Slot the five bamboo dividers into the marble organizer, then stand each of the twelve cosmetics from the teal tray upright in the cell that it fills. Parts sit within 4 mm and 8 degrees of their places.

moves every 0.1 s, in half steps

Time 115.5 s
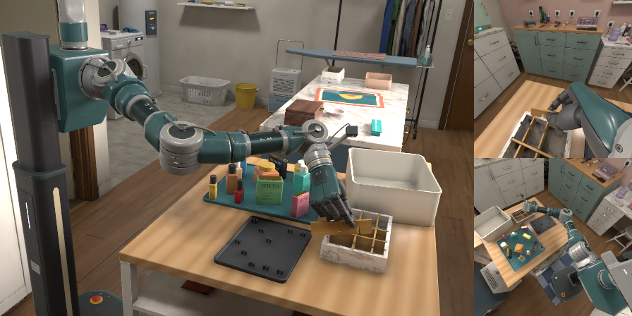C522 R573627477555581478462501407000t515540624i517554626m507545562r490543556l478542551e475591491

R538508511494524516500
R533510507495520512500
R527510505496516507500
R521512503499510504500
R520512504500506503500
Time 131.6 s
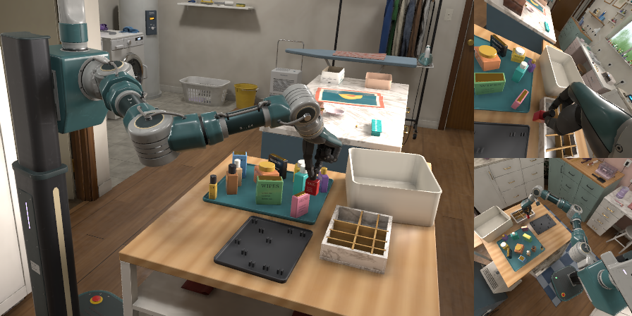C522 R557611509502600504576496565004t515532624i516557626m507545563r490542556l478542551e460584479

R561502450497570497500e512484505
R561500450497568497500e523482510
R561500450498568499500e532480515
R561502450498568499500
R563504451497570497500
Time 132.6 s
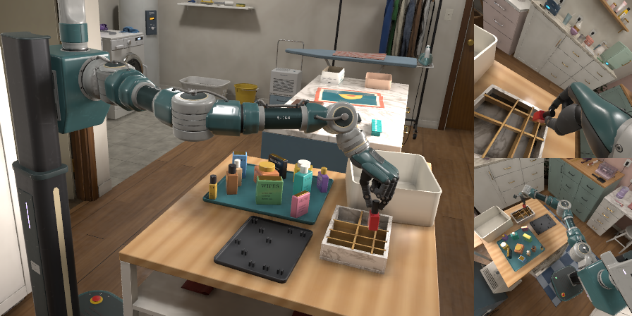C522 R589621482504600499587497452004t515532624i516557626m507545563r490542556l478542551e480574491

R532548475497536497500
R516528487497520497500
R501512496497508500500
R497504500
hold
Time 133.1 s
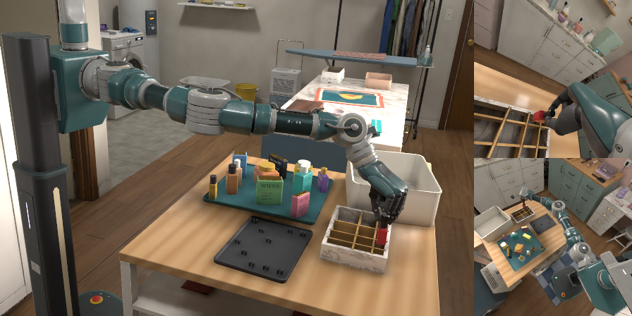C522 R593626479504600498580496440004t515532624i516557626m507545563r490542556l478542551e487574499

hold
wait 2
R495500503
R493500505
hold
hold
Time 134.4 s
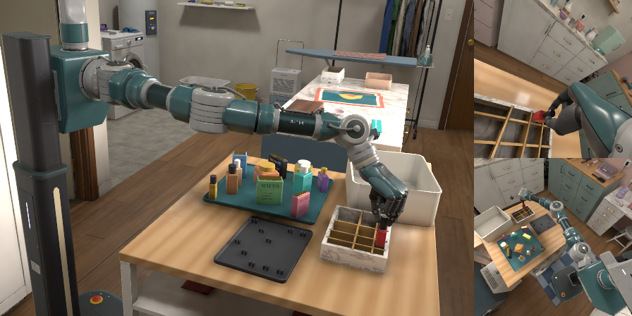C522 R594628480501600498580498440004t515532624i516557626m507545563r490542556l478542551e489574501

R494510500
R494510500
R496512502
R496512502
R496512502
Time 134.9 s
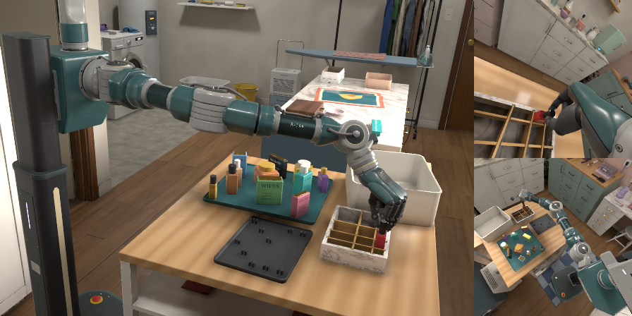C522 R594631480501600498580498440004t515532624i516557626m507545563r490542556l478542551e489574502

R494510500
R496510502
R496510502
R496512502
R494512500
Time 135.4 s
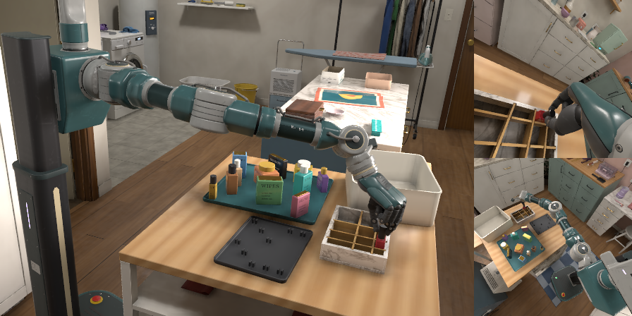C522 R594634480501600498580498440004t515532624i516557626m507545563r490542556l478542551e490574502

R496512502
R496510502
R495510503
R493510502
R494512500
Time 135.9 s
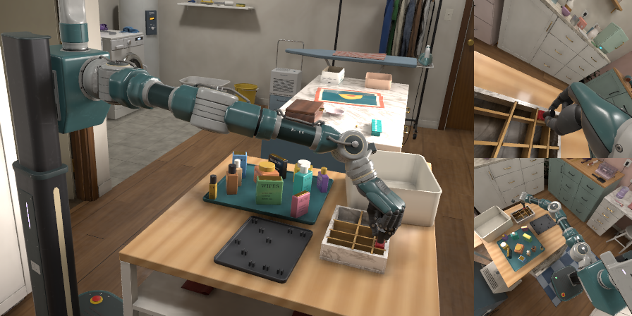C522 R593637480501600498580498439004t515532624i516557626m507545563r490542556l478542551e490574503

R496512502
R496508502
R496498502
R496498502
hold
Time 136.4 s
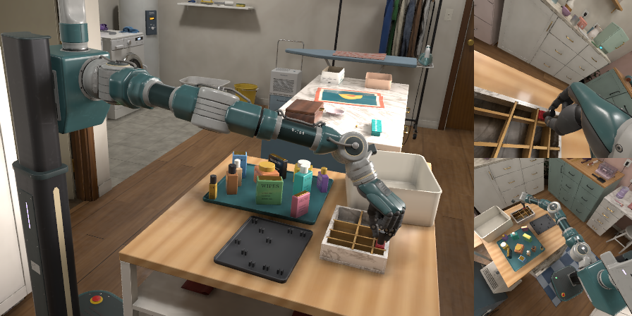C522 R594638480501600498580498440004t515532624i516557626m507545563r490542556l478542551e491574504

R493500502
hold
hold
Rt501512496i502489496
Rt500502500i500498500
Rt500499500i500501500
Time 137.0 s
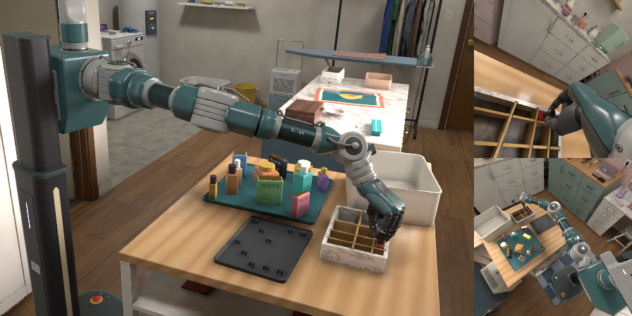C522 R594638480501600498580498440004t515532624i516558626m507545563r490542556l478542551e491574503

Rt500498500i500501500
Rt500498499i500501499
Rt500498500i499502500
Rt500495500i499508499m500499503r500499502l500499502
Rt500496500i499507500r500499504l500499503
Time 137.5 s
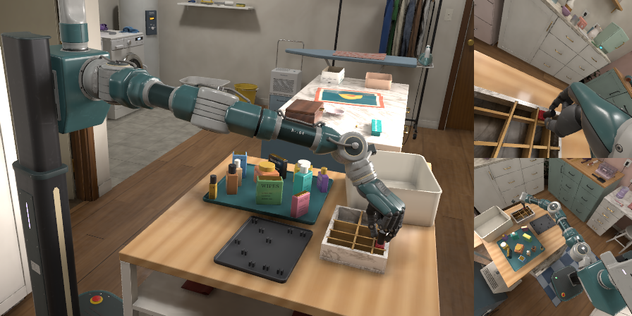C522 R594638480501600498580498440010t514528624i515561626m507545563r490542556l478541551e491574503

Rt501499500i500505500m500499507r500497505l501498506
Rt501502500i500501500m500499504r500499506l500500504
R496496502l500500502
R495486503t500501500m500500502r500501503l500500502
R495470503t500495500i500505500r500500502
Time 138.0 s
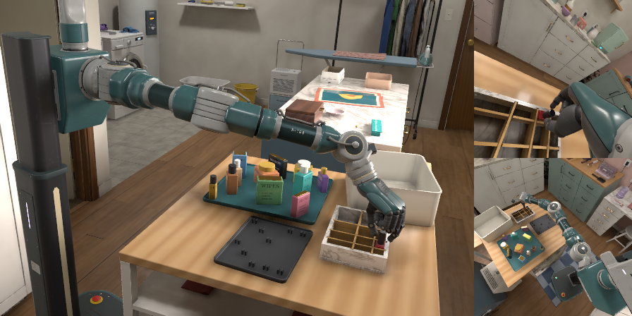C522 R594637480501600498580498440012t515528624i515566625m507543569r490540564l478540556e490574503

R492452503500498500500t500489500i500510500m500500502r500500502
R485446514502492501500t500487500i500513500m500500502l500500502
R471456533502482501500m500500502r500500501
R457472556501472498500m499500503
R442486577500460497500l501499501
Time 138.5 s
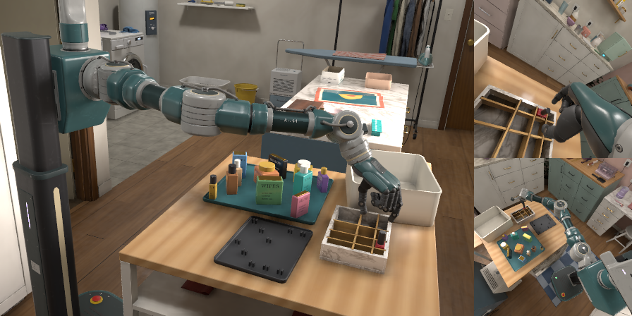C522 R589626486501600498586498449032t515515624i515580625m507544573r490540566l478540559e482573494

R431496593500450500500e439506448
R427502601502446501500m500500501e441508455
R427504603502444501500e449506464
R429504605502444501500e460504473
R429502605502444501500e467504480
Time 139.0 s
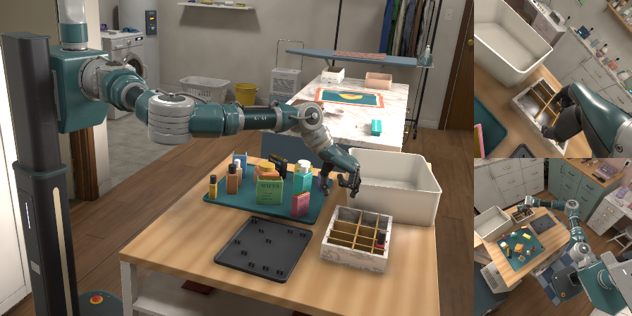C522 R571625511502600498600497494032t515514624i515580625m506543574r490540566l479539560e467574482

R427502603503446500500e472504484
R427502603503446500500e475504486
R427504603502444501500e485508493
R429504605502444501500e493506496
R429502605503446503500e500504500
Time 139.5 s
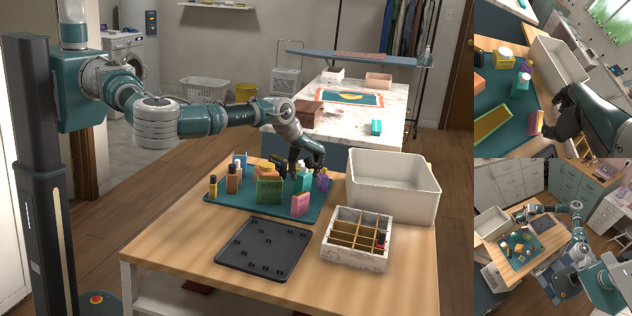C522 R553625537503600500591497541032t515514624i515580625m506543574r490540566l479539560e461575479

R429502605503446503500e507504504
R429502605502444501500e515502507
R429504605502444501500e521502510
R429504605502446501500e531506519
R430502603502446501500
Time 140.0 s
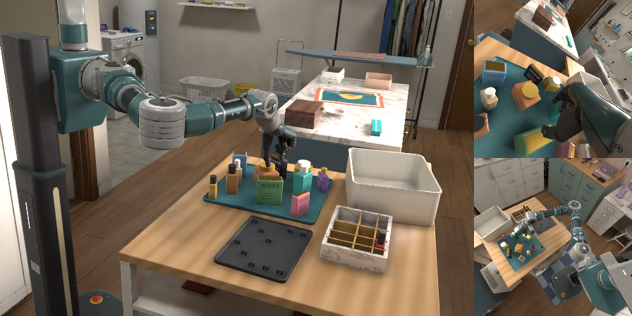C522 R536625561502600502565497576032t515514624i515580625m506543574r490540566l479539560e465576481

R430500603502444501500
R428504602502446501500
R428502602502446501500e556500540
R432504595500450500500e556500543
R444510578500458500500e550498543
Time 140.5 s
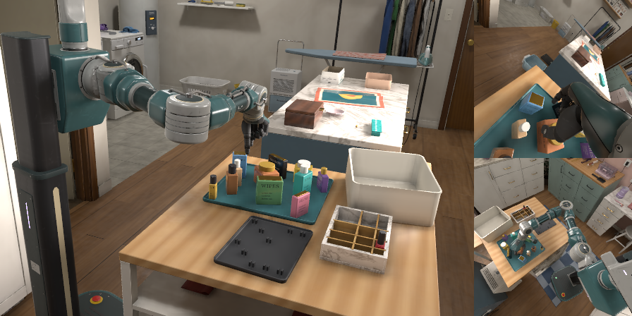C522 R517625587500600503521497598032t515514624i515580625m506543574r490540566l479539560e478575490

R459516557502470501500
R477520530502484501500
R490518512
R496510502
hold
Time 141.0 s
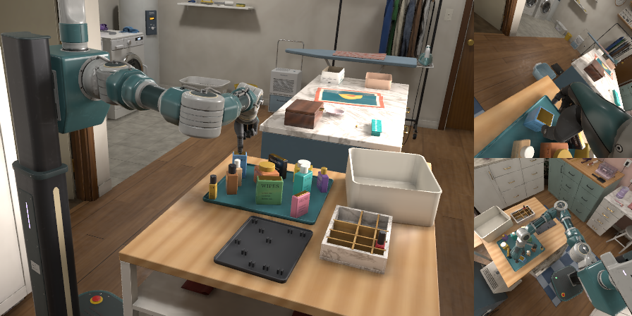C522 R510629597500600503503497600032t515514624i515580625m506543574r490540566l479539560e484575495

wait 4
R498502499
hold
hold
hold
R497506497500498500500
R498512496
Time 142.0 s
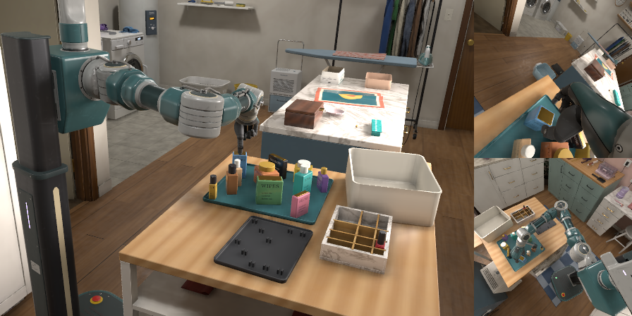C522 R511630597499600503502497600032t515514624i515580625m506543574r490540566l479539560e483575495

R498524496
R497532497498500499500
R497532497
R497524500
R497514500
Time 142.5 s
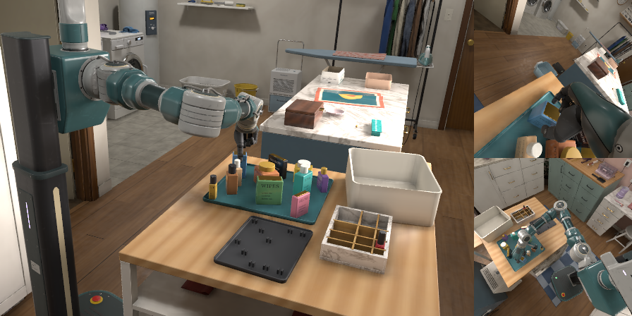C522 R511636596500600502502498600032t515514624i515580625m506543574r490540566l479539560e484574495

R497506500500500500500t500503500i500497500
Rt500505500i500495500
Rt500505500
Rt500504500i500495500
Rt500504500i500495500
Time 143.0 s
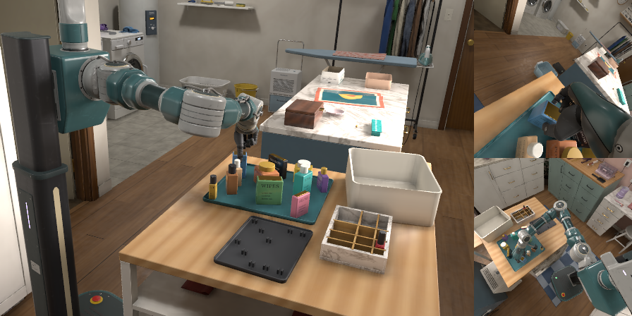C522 R511637596500600502502498600024t515519624i515574625m506543574r490540566l479539560e484574496

Ri500495500
Rt500504500i500495500
Rt500504500i500495500
Rt500501500i500499500
Rt500507498i500492498m500500499r500500499l500500499
Rt501514497i502485496m500500497r500500497l500500497
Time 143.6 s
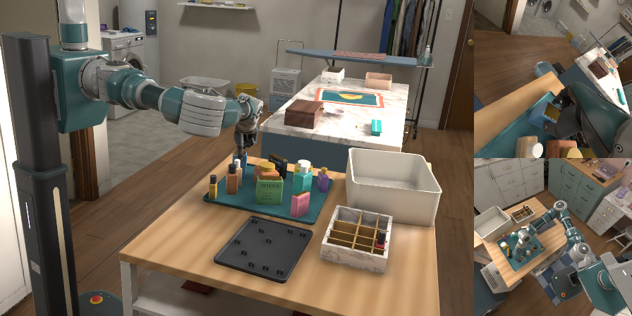C522 R511637596500600502502498600019t515522624i515570625m506543574r490540565l479539559e484574496

Rt501518496i502482495l501500497
R497500500m500500497r500500497
R497490500t501519495i502482495m500500497r500500497l501501497
R497476500m500500497
R497452500m500500497r500500497
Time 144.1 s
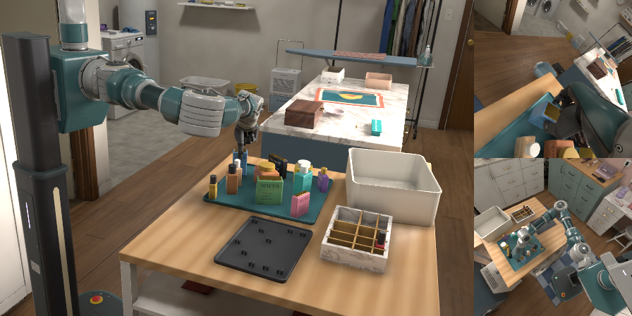C522 R511633596500600502502498600018t515523624i515569625m506543569r490540561l479540555e483574495

R498432499t502518496m500500497r500500497l500500498
R503418490500506500500
R514414478500514500500m500500497r500501497l500500498e483510486
R533426452500526500500e473516477
R551444428500538500500
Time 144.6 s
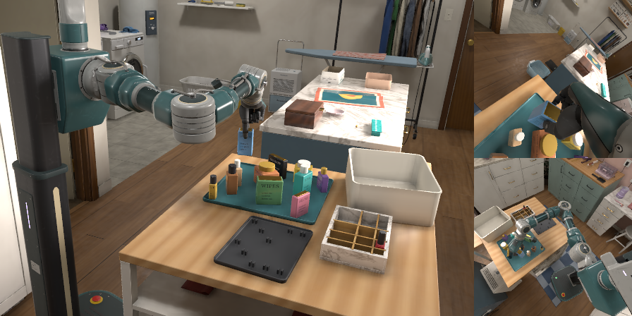C522 R516613589500600503515497599018t515523624i515569625m506544565r491541557l479540552e480576492

R564468410499548502500t501518495m500501498r499501499l500501499
R569486404499552502500
R572496404500552500500
R571500402498554499500m500501499r500502499l500501499e463508476
R571500402498554499500e470510482
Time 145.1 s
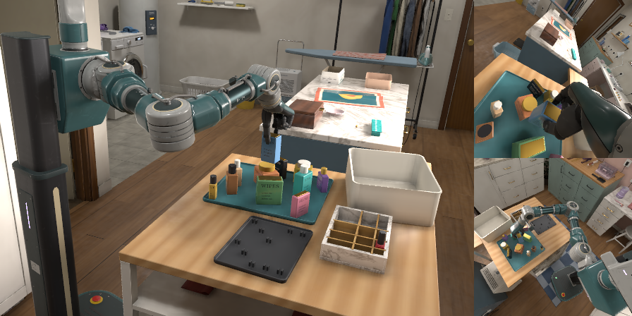C522 R535610564501600502559498581019t515523624i515569625m506545563r490542556l478541551e468577483

R572502404498554499500
R573502402498554499500
R573502402498554499500
R572500404498554499500e498498499
R572500404498552499500
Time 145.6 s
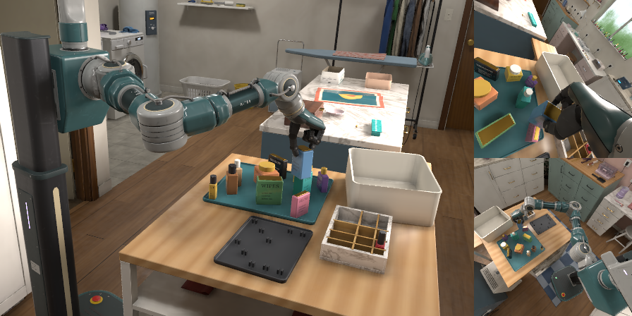C522 R555610538502600502590498544019t515523624i515569625m506545563r490543556l478542551e464577480

R572500404498552499500
R572500404498554499500
R574504405498554499500e531494519
R574510405498554499500
R574524405498554499500
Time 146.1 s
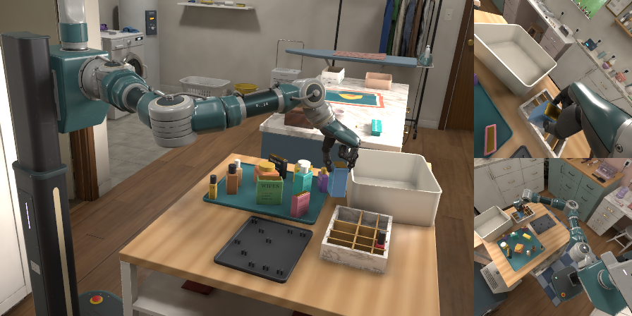C522 R574611513502600501600498497019t515523624i515569625m506545563r490543556l478542551e469575484

R572540407498554499500
R564552416498548499500
R556556429497540497500
R536544455497528497500
R520528477498516499500
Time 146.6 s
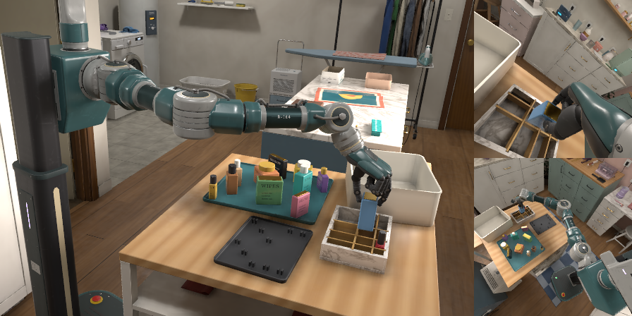C522 R588623494502600500593498463019t515523624i515569625m506545563r490543556l478542551e480573492

R505514494
R500504500
hold
R499500502498500499500
hold
hold
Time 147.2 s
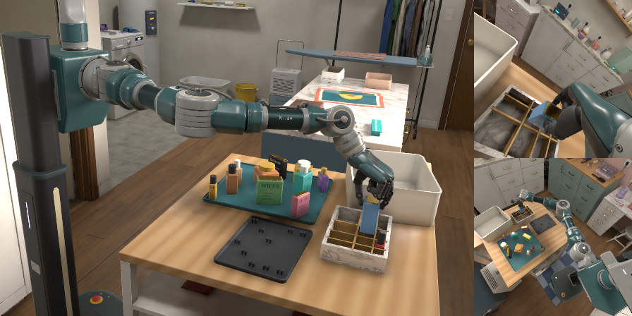C522 R589624494503600500592497461019t515523624i515569625m506545563r490543556l478542551e481573493

hold
R496500502t500518496
R496502505
R495506506500498503500
R496508507500496503500
R498510506
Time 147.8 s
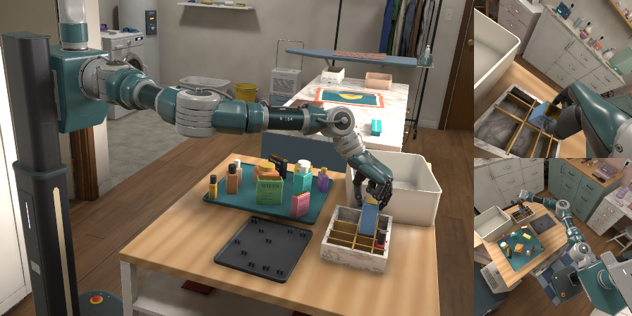C522 R589625495501600500593499463019t514523624i515569625m506545563r490543556l478542551e481573493

R497510503
R496512502
R497512500
R497512500
R497512500
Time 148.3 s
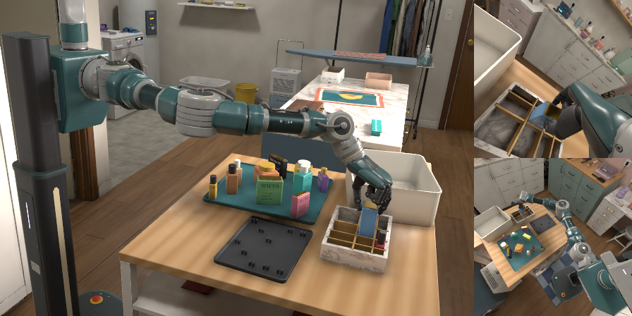C522 R589628495501600500593499463019t514523624i515569625m506545563r490543556l478542551e482573493

R496512502
R496512502
R496512502
R497512500
R499510502
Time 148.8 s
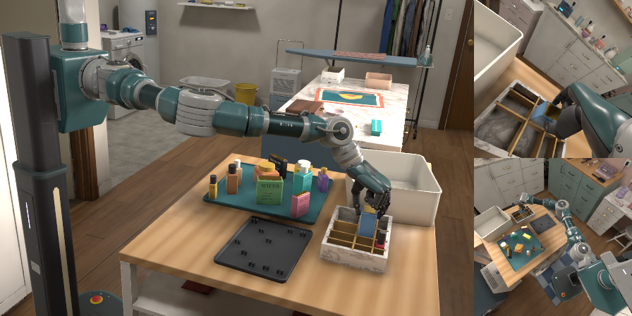C522 R589631495501600500593499463019t514523624i515569625m506545563r490543556l478542551e482573494

R499510502
R496512502
R496512502
R496512502
R497510500
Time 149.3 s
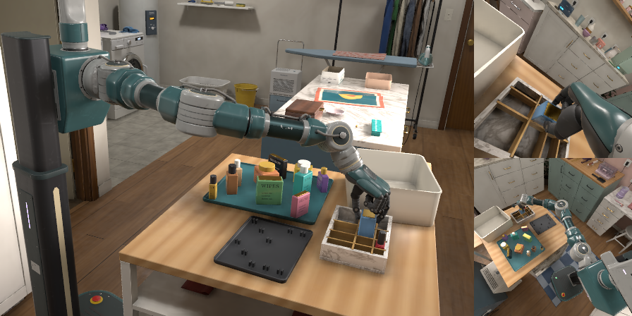C522 R589634495501600500593499463019t514523624i515569625m506545563r490543556l478542551e482573494

R497512500
R497512500
R496510502
R496500502t503518495
hold
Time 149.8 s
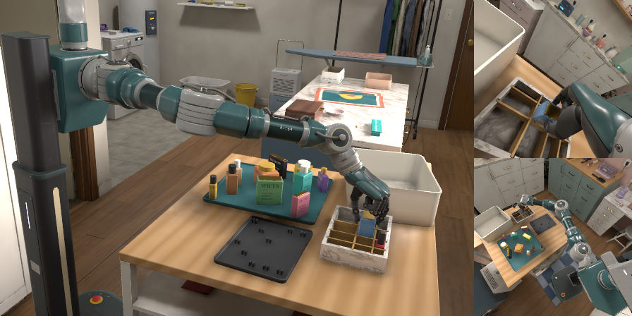C522 R589635495501600500593499463019t514523624i515569625m506545563r490543556l478542551e483573494

hold
R497500500
hold
hold
Rt501510498i502490498
Rt500501500i500499500
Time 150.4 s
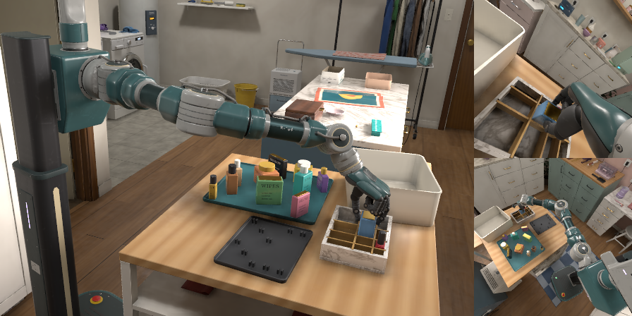C522 R589635495501600500593499463019t515523624i515570625m506545563r490543556l478542551e483573494

Rt500499500i500501500
Rt500499500i500501500
Rt500498500i500502500
Rt500498500i500502500
Rt500496500i500504500
R496500502t500497500m500499502r500499502l500499501
Rm500498506r500498504l500499503
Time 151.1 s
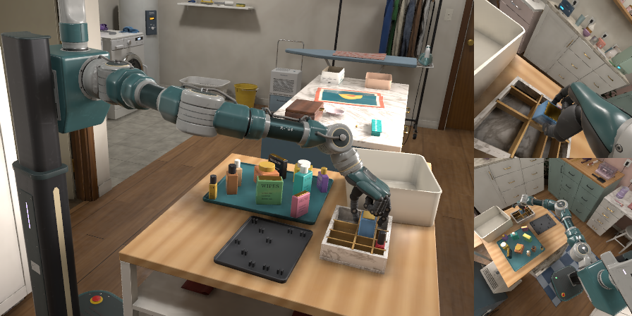C522 R589635495501600500593499463027t515518624i515575625m506545564r490542557l478541551e483573494

Rm500498507r500497505l501498506
R497496500m500499507r500499506
R497484500m500500506l500499502
R496466502t500495500i500505500r500500504l500500502
R495444509500498500500t500494500i500506500
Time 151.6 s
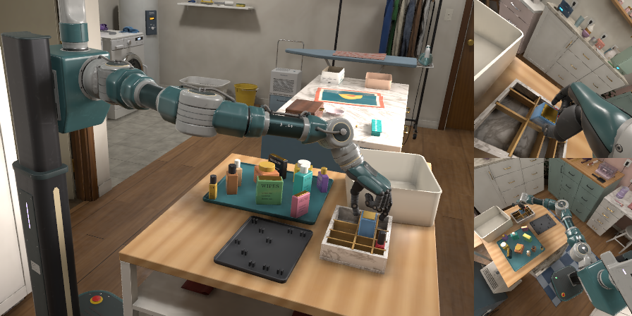C522 R589630495501600500593499463030t515515624i515578625m506543573r490541564l478539557e482573494

R492438522500492500500r500500502
R485446548500484500500i500503500m500500501l500500502
R479464577500474500500r500500501
R472484603500464500500
R469496619500458500500l501500501
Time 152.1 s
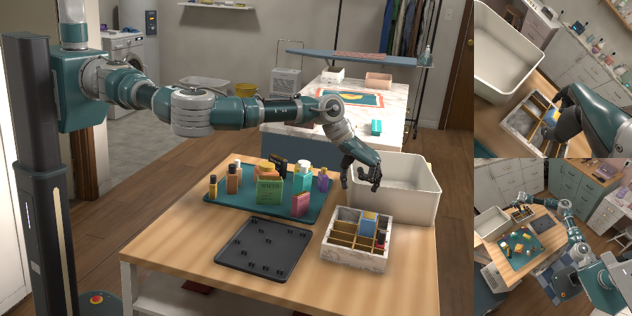C522 R584620513502600500599498484036t514511624i515582625m506543574r490540566l478539559e479572491

R467500624500456500500
R467502624500456500500e509506505
R467502624502456501500e514506512
R468500623503456500500e518504516
R468500623501456498500e521500521
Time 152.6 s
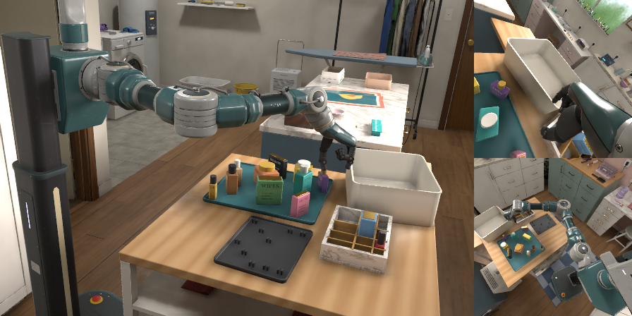C522 R576620545502600501597498524036t515511624i515582625m506543574r490540566l479539560e480573492

R465502623500458500500e528500526
R467502624500458500500e531498532
R468510623500456500500e534498537
R467524622501456498500e536500541
R468538617503458500500
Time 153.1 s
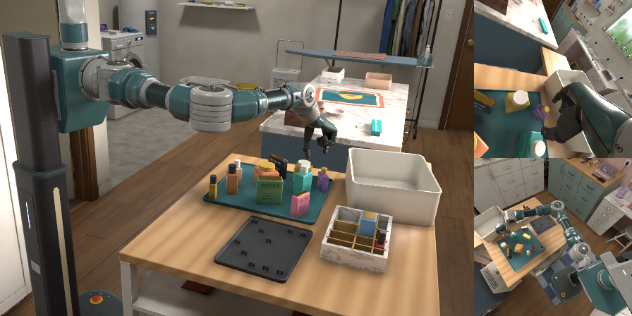C522 R568624577502600501581498559036t515511624i515582625m506543574r490540566l479539560e488573501

R470550606502462501500
R477552583500470500500
R484540549501482498500
R490522523501492498500
hold
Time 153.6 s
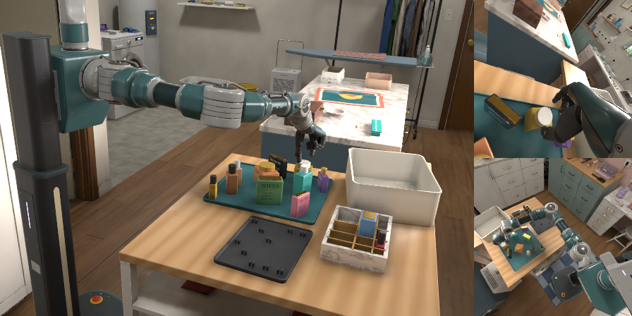C522 R564633592502600502568498573036t515511624i515582625m506543574r490540566l479539560e495574509

hold
hold
R494508500502500501500
R492518501
R492528501
R494530500500498500500
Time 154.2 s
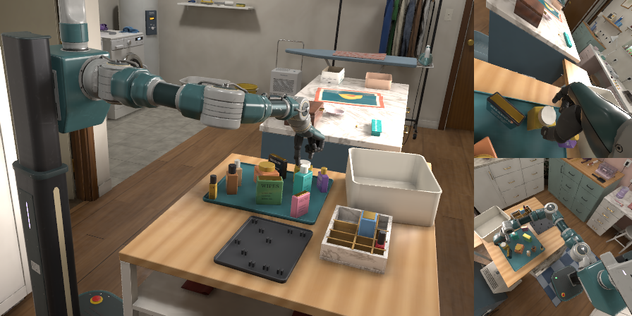C522 R563636592501600502568498573036t515511624i515582625m506543574r490540566l479539560e495574510

R496520499
R497510500t500503500i500497500
Rt500505500i500495500
Ri500495500
Rt500504500i500495500
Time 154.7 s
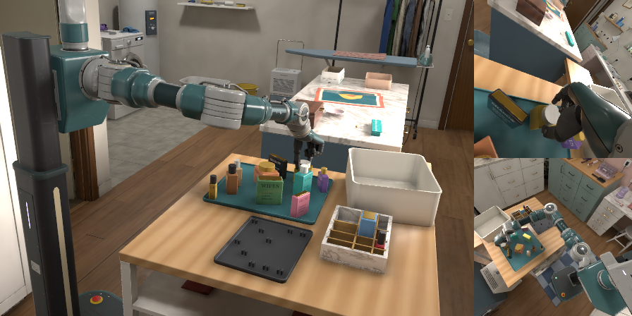C522 R563639592501600502567498574030t515515624i515578625m506543574r490540566l479539560e495574510

Rt500504500i500495500
Ri500495500
Rt500504500i500495500
Rt500504500i500495500
Rt500499500i500498500
Rt501506499i501493499m500500499r500500499l500500499
Rt501513498i501487497m500500497r500500497l500500497
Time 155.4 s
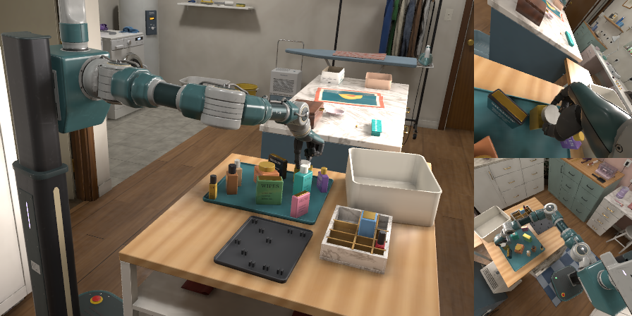C522 R563639592501600502568498574024t515518624i515572626m506543574r490540566l479539559e495574510

Rt501519496i502482495
R496498499t502516497i502485496m500500497r500500497
R496490499t501512498i501490498m500500497r500500497l501501498
R497476500t501510499i501492499m500500497l501501498
R497450500m500500497r500500497l501501498
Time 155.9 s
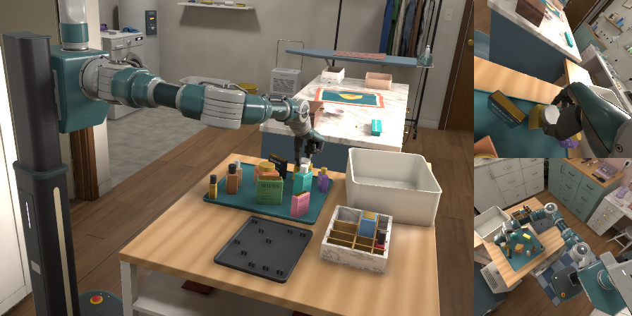C522 R563636592501600502568498574023t515519624i515571625m506543569r490540561l479540555e495574510

R497428497m500500497r500500497l500500498
R500414479500502500500t500511498i501489498m500500497l500500498
R502410454t501513498i502487497m500500497r500501497l500500498
R507414424500504500500t501515497i502485496m500500497l500500498
R509424400500504500500t501517497i502483496m500501498l500501498
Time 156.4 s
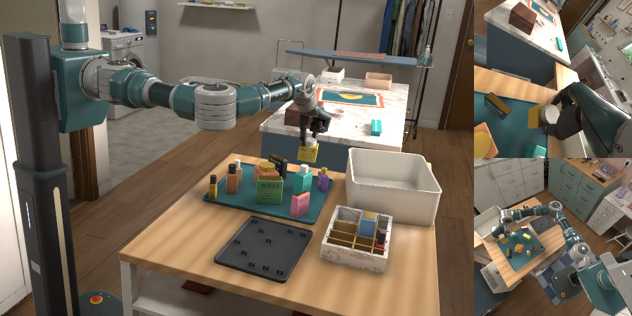C522 R565614581501600502569498572022t515519625i515571625m506543564r491541557l479540552e491572504

R512446384500506500500t501519496i502482496r499501499
R512468379500506500500t501520495i503482495m500501499l500501499
R513486377500506500500m500501499r499501499
R513496377500506500500r500501499
R515500378500506500500
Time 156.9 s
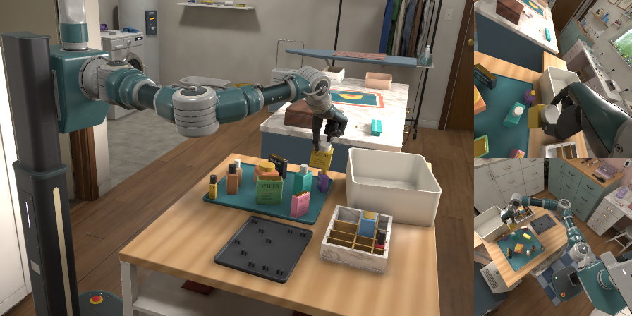C522 R569608549501600503573497569023t515519624i516570625m506545563r490542556l478542551e480572492

R514500380500506500500
R512500379500506500500
R512502379500506500500
R512504379499506502500
R514506383497506500500
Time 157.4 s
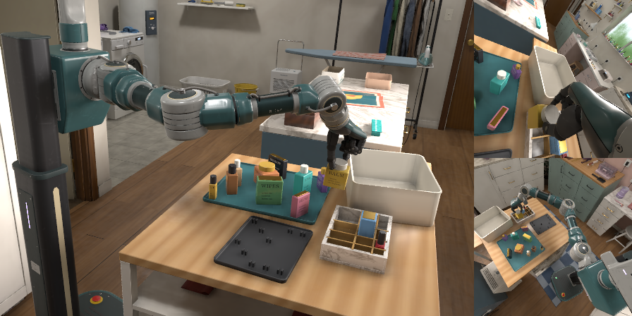C522 R573609517501600503576498565023t515519624i516570625m506545563r490543556l478542551e475572488

R513518393498504499500
R509530410498504499500
R504532440e517528517
R500524469
R501512490500502500500
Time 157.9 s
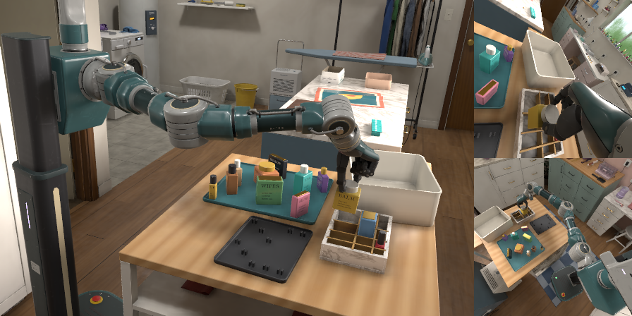C522 R576615500501600502578498563023t515519624i516570625m506545563r490543556l478542551e476577489

hold
hold
hold
hold
R496502505492500493500
R498504506486500488500
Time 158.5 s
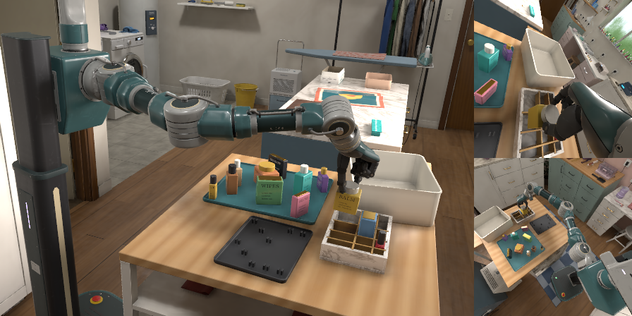C522 R576615500503600501578498562023t515519624i516570625m506545563r490543556l478542551e476577488

R496512505489500491500
R497522503
R497540503
R497550503t502520495i501482495
R499544502
